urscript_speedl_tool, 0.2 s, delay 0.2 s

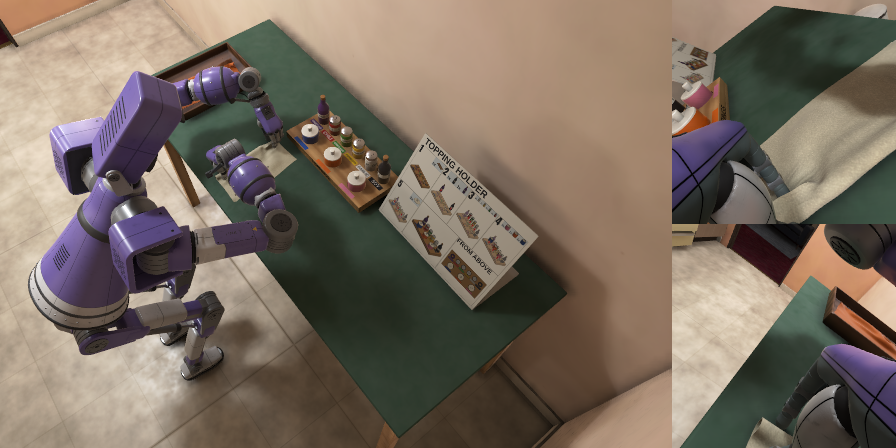R -396 1351 1028, -1 100 2, -61 -2 79, 9, tips 15 29 125, 16 62 126, 7 44 74, -10 40 66. L -240 1351 1162, -1 100 1, -61 -2 79, 11, tips 15 -28 125, 15 -66 126, 7 -43 74, -10 -40 66. Base. Camera 1367, -1 85 52, 100 1 0

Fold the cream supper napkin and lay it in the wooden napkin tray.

speedl(in_tool([0.002, -0.010, 0.001, 0.00, 0.00, 0.00]), a=5) # right
rq_move(255) # right
set_thumb([0.000, 0.012, -0.002]) # right
set_index([0.003, -0.021, -0.002]) # right
set_middle([0.000, 0.000, 0.000]) # right
set_ring([0.000, 0.000, 0.000]) # right
speedl(in_tool([0.001, -0.012, 0.001, 0.00, 0.00, 0.00]), a=5) # left
rq_move(250) # left
set_thumb([0.000, -0.011, -0.001]) # left
set_index([0.003, 0.016, -0.001]) # left
set_middle([0.000, 0.000, 0.000]) # left
set_ring([0.000, 0.000, 0.000]) # left
set_base([0.000, 0.000, 0.00])
